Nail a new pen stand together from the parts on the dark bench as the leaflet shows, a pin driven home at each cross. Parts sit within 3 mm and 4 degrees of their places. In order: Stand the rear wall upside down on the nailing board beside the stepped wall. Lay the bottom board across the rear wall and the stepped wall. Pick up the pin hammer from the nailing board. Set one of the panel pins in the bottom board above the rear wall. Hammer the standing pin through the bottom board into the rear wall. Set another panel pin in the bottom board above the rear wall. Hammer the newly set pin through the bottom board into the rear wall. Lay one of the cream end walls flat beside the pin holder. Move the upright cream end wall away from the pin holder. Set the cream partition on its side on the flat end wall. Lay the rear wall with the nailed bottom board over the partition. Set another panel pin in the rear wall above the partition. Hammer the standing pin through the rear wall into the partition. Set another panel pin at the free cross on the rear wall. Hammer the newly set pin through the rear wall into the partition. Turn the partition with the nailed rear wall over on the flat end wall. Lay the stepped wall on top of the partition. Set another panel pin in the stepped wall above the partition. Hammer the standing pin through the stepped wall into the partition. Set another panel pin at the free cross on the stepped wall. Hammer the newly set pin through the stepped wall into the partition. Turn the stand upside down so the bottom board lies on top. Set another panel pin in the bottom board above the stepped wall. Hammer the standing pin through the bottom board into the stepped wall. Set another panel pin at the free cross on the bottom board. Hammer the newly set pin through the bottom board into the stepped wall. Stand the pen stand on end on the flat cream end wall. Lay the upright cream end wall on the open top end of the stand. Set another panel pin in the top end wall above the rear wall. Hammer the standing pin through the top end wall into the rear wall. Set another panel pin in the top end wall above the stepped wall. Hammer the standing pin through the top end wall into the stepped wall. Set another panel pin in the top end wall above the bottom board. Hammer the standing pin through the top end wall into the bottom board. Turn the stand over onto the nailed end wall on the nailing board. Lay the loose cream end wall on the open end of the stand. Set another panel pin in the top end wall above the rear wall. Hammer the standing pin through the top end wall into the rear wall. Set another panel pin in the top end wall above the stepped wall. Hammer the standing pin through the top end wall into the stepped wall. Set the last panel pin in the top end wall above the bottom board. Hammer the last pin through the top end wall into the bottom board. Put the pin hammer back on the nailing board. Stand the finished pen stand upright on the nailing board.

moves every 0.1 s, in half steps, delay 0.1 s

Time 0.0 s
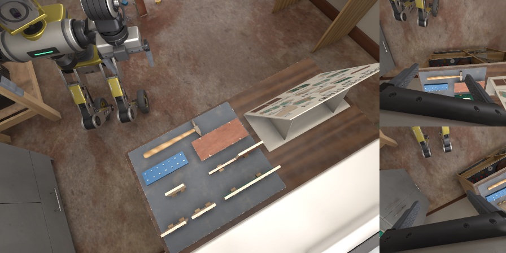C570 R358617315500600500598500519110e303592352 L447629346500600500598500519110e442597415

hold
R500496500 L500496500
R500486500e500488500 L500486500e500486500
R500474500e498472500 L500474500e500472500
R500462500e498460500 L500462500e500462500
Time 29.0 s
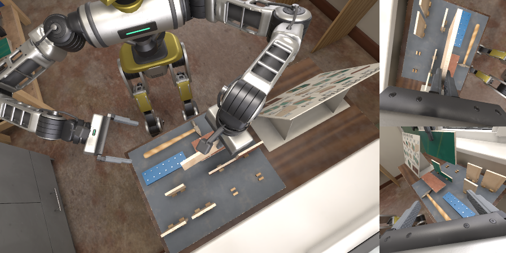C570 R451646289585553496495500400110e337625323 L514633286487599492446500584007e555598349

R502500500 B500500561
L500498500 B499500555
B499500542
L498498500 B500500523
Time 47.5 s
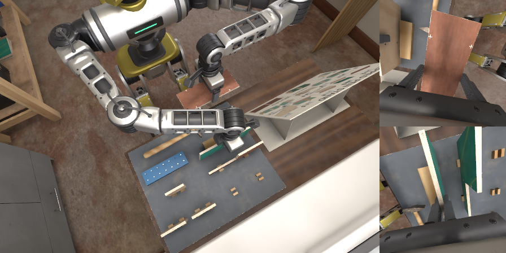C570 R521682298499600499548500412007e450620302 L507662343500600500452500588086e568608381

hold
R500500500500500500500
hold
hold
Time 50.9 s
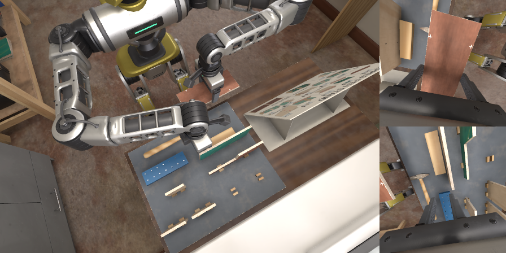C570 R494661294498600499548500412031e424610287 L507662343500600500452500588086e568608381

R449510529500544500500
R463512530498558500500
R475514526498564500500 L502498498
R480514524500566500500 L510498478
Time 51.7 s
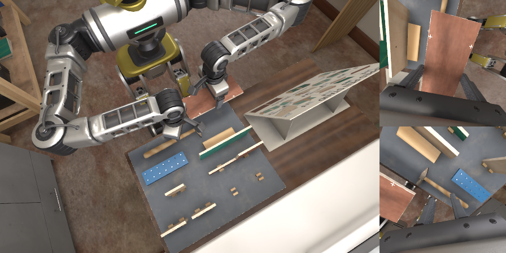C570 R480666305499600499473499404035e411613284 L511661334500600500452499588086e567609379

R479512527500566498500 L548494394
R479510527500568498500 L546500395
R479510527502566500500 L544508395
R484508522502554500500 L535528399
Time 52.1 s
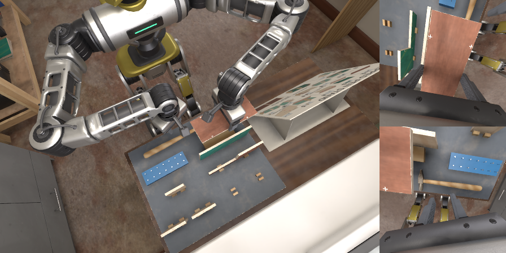C570 R475668310500600499431499428035e409614284 L521660312499600501452499588086e563609371

R489506517500540500500 L524544407
R494502509500522500500 L514544428
L507534452
L503520475
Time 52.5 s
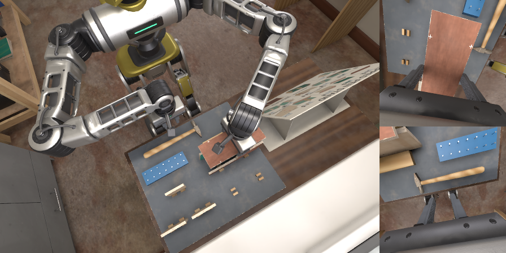C570 R473669314500600500412500452035e407615284 L527668293499600501452499588086e554613360

R500500500
hold
hold
L498506500
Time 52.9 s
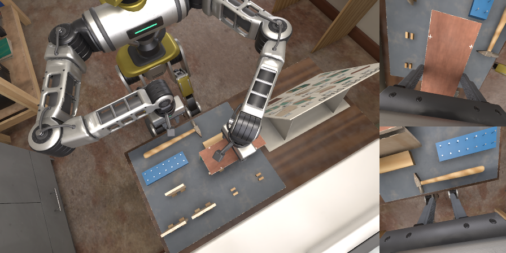C570 R473669314500600500412500452035e407615284 L527670290500600500452500588086e552614358

L498514500498500500500
L498516500
L500512500
hold
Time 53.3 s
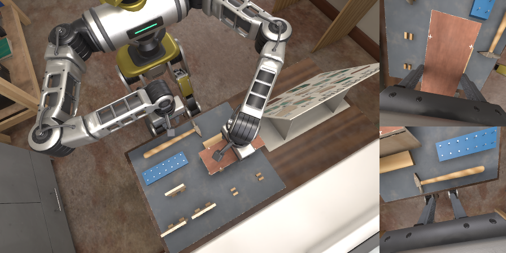C570 R473669314500600500412500452035e407615284 L527673290500600499452500588086e553615358

L500502500
hold
hold
R514512507 L500502500500500502518
R529526514
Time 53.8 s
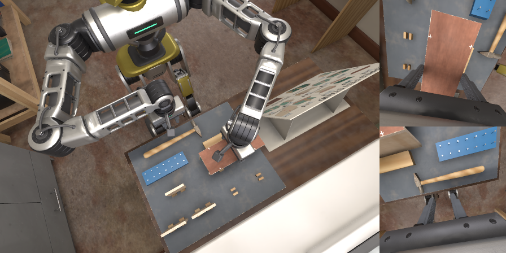C570 R473669314500600500412500452035e407615284 L527673290500600500452500588086e552616358

R546542523e550516506
R557550531 L500496500
R562554534 L500476500
R560552533 L500450500
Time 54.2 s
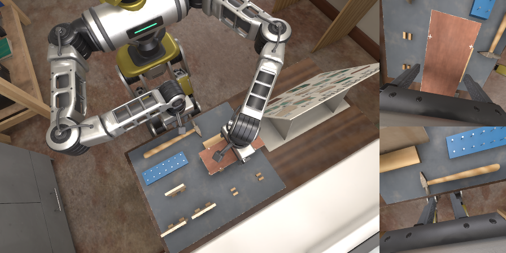C570 R482677318499600500412500452035e418619286 L527673290499600500452500588104e552616358

R546542525500500498500 L498426500500500498500
R530528518 L494416499498494498460
R516514509 L477422497491476504460
L458438494486456511460e504468507
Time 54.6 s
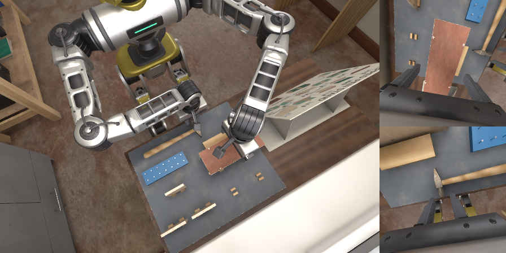C570 R491686324500600500412500452035e429624290 L527659290500600499451501587090e552609358

L448450494485444515472
L445454493485440517500
L445456493486440521500
L445460493488440523500
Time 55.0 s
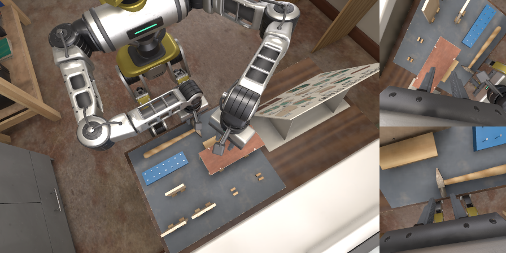C570 R492687324500600500412500452035e429625290 L516647289493599487422503563036e553604360

L448460494491440526500
L446460495491442528500
L448460494494442532500
L450462494498446531500
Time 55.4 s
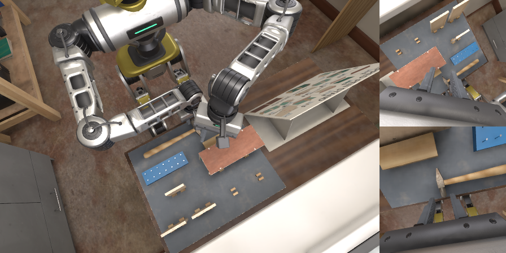C570 R492687324500600500412500452035e429625290 L505639288484595474403490524036e554601361

L458468494499456527500
L469476496500468520500
L484486499500482512500
hold
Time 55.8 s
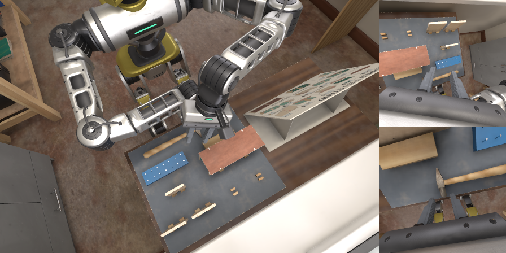C570 R492687324500600500412500452035e429625290 L496632287475591466405471492036e553600360

hold
hold
R500516500
R498534500
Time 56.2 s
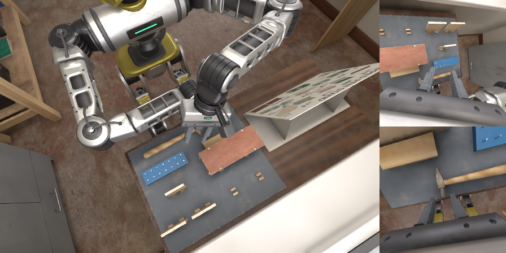C570 R492687324500600500412500452035e429625290 L495631287475590465405469489036e553600360

R498544500
R500544498
R500540500
R500532500
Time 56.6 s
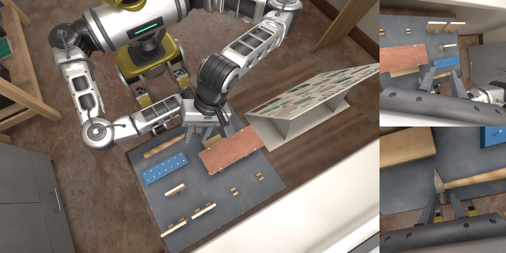C570 R492696324500600500412500452035e429629291 L495631287475590465405469489036e553600360

R500518500
hold
hold
R500500500500500500464
hold
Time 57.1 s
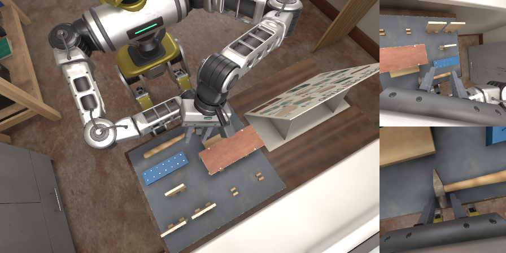C570 R492700324500600500412500452035e429631291 L495631287475590465405469489036e553600360

hold
hold
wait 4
R495476497
R491448496
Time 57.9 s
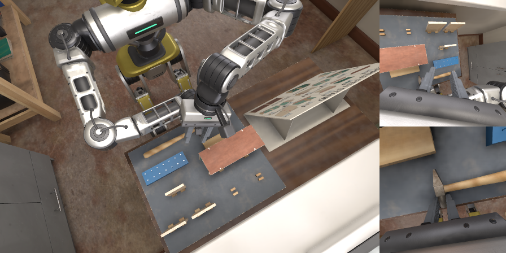C570 R492700324500600500412500452017e429631291 L495631287475590465405469489036e553600360

R486418493
R482400491
R482390489e481434486
R481390487498498500500
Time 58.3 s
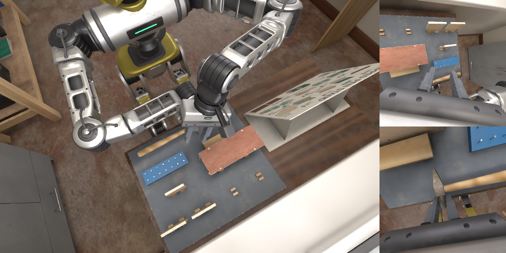C570 R489684323500600500412500452017e426624288 L495631287475590465405469490036e553600360

R481396477494492491500
R483410465490482482500
R489444453483472469500
R493476446480464459500
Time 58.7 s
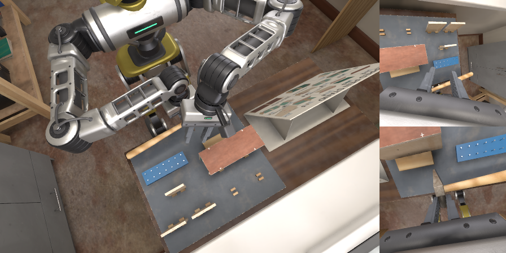C570 R485662318507600497416505446017e418611286 L495631287475590465405469489036e553600360

R497492444477462456500
R497494445477462456500
R498496447477462456500
R498494447477462456500
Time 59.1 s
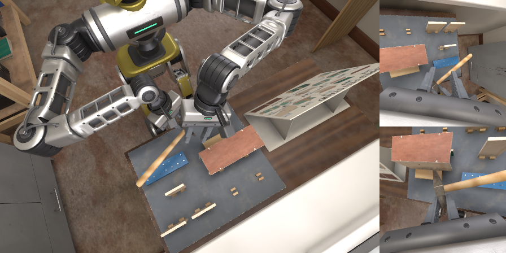C570 R484659307540591488438518424017e397614284 L495631287475590465405469490036e553600360

R496492450476462454500
R496492452476462454500
R495492454477462456500
R495492456477464458500
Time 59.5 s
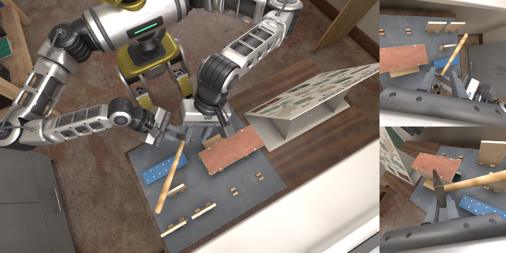C570 R484658296571570490469519407017e374621290 L495631287475590465405469490036e553600360

R494492460480470463500
R496492468484476471500
R497492474487480476500
R497494476487480476500
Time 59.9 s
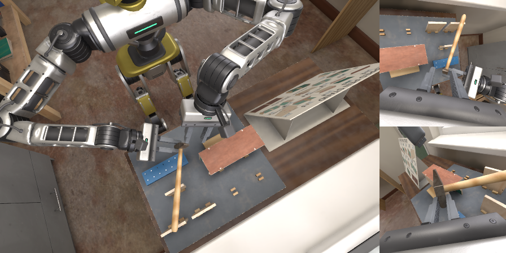C570 R483657288588548501495511401017e363623296 L495631287475590465405469490036e553600360

R495494475487480476500
R494494479487482478500
R498494488491490486500
L500500500
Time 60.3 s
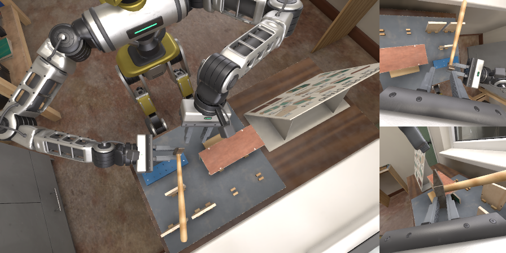C570 R482656282594533510510502400017e361631298 L495631287475590465405469489036e553600360

hold
R500500502500498498500
hold
L498502498
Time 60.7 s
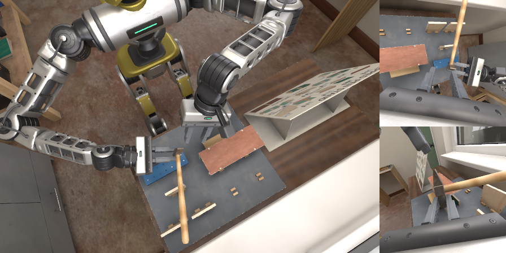C570 R482655282595531511511500401017e362632299 L495631287475590465405469489036e553600360

L488508490
L476516482
L462524473
L457528470
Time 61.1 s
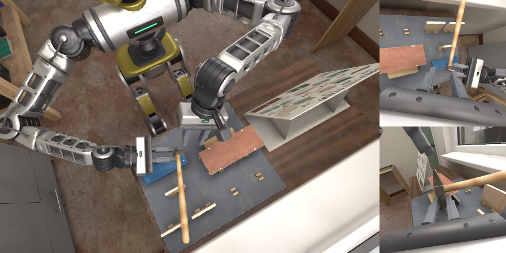C570 R482655282595531511512500401017e362633299 L493633285475590465405469489036e551600358

L464524475
L476516482
L488508492
hold
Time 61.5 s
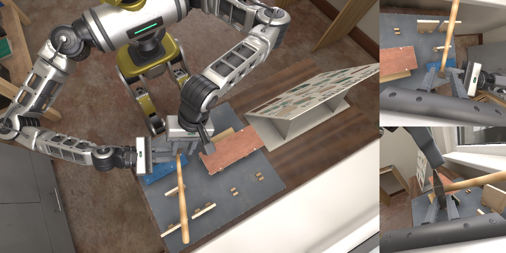C570 R482655282595531511512500401017e362632299 L486638279475590465405470489036e545602353

hold
L500502500500500500486
L495516495
L489536488
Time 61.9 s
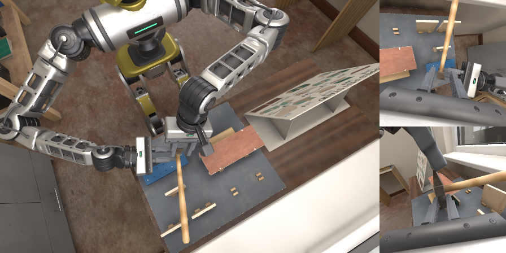C570 R482655282595531511512500401017e362633299 L485638279475590465405470489022e544602352

L485558478500498500500
R500498500 L483568475502498498500
L483560479
L489544486
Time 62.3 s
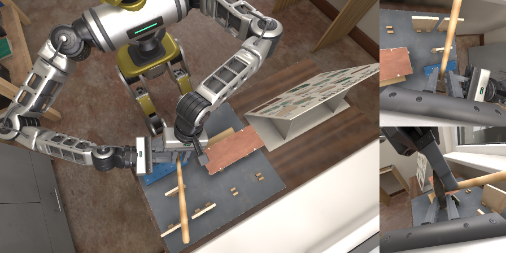C570 R482655282595531511512500401017e362632299 L482649275476591466405470488022e541607349

L494532491
L495522495
L495512497
hold
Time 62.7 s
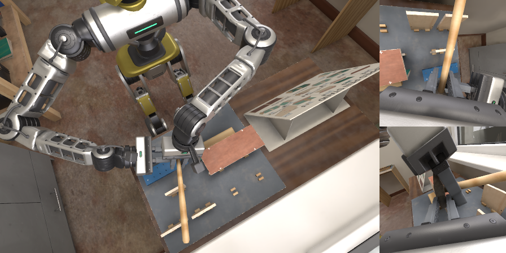C570 R482656282594531511512500401017e362632299 L480656272476591466405470488022e539611348

hold
L500502502500498498478
hold
hold
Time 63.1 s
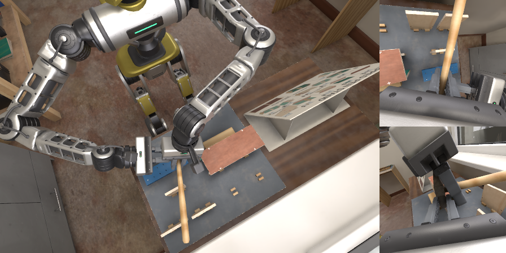C570 R481656282595531511512500401017e362633299 L480657272476591466405471488012e539611347

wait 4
L498504500
hold
hold
R500498500500500500510
R500498500500500500505
hold
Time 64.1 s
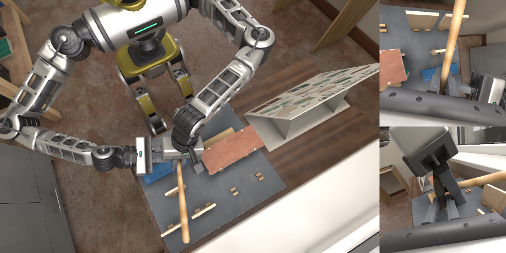C570 R481656282594531511512500401019e362633299 L480657272476591466405471488012e538611347

R500500498
hold
R498502502
hold
hold
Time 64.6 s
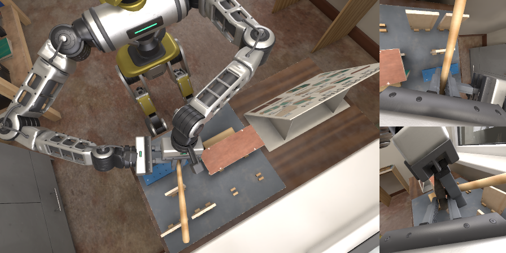C570 R482655282595531511512500401022e361632299 L480658272477591466405471488012e538611347

R488498500
R465490497
R434488489498500502490 L511496504500502498500
R408500480499502504500 L528494509500504492500
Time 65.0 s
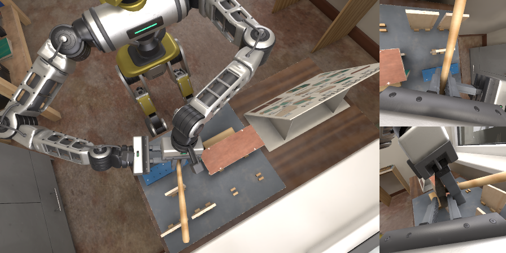C570 R478654282595531511512500401022e359631301 L480657272477591466405471488012e538611347

R396514472499502506500 L552492516501506485500
R393526467500502508500 L574492524500508478500
R394534462500502510500 L589492527501508473500
R396538462500502510500 L591490528503508473500
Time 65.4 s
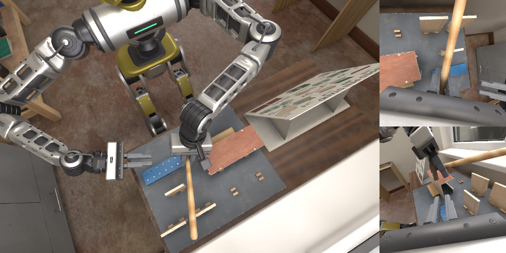C570 R457656276593535509510500400012e347625310 L490656276485593466402481492012e543608351

R407552466500502508500 L576490523502508477500
R427576474500502508500 L557492517501506484500
R458598486 L533496512502502489500
R492608500 L515498505
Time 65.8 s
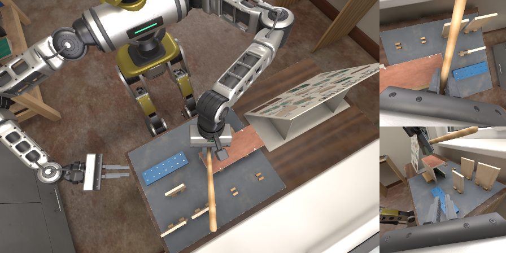C570 R438668269591541507508500400012e342621315 L507655281498595468400497497012e550605357

R510598508
R512574508
R507546505498500502500
R504520501
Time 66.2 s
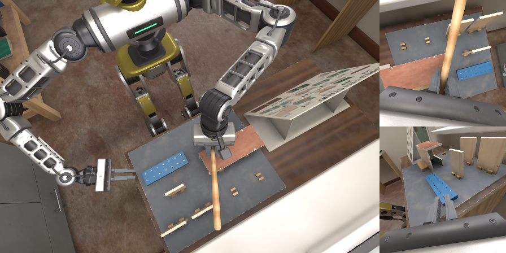C570 R438688270591542508508500400012e346630313 L509654281500595468400499497012e551604357

hold
hold
hold
hold
R517504503
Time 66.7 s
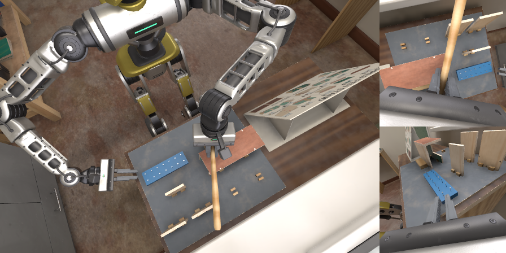C570 R438690270590543507508500400012e346632313 L509655281500595468400499497012e551604357

R531510504
R538514505 L500498500
R531514502e516512487
R518508500
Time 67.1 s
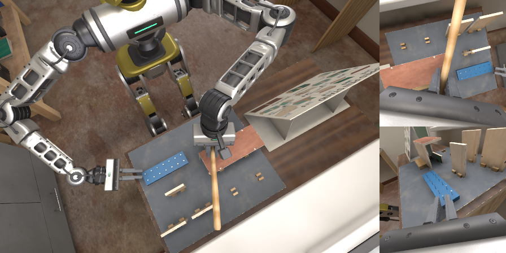C570 R443692270590542507508500400012e349635311 L509655281500595468400499497012e551604357

hold
hold
R498500500500500500497
hold
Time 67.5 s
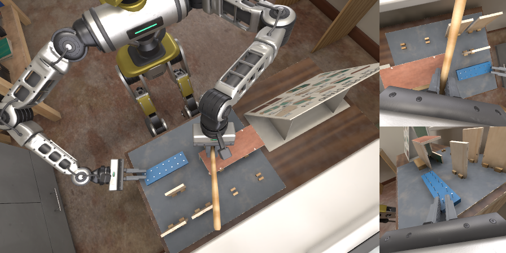C570 R446693270590543507508500400012e350635310 L508654281500595468400499497012e551605357

R500500500500500500497
hold
hold
hold
R500500500500500500497
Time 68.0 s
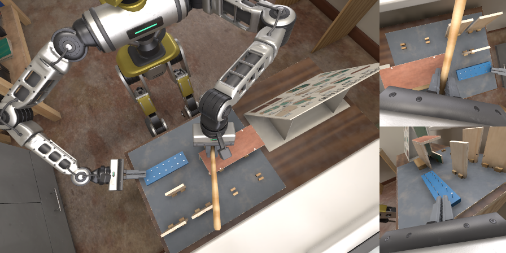C570 R446693270590543507508500400003e350635310 L508654281500595468400499497012e551605357

hold
hold
R500500500500500498506
R500498500
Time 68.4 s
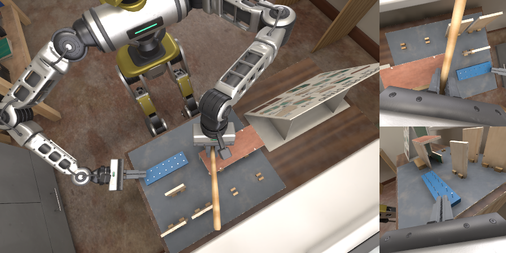C570 R446693270590543507508500400002e350635310 L508654281500595468400499497012e551605357

R498490500
R498482500
R497482505500500502506
R496486509
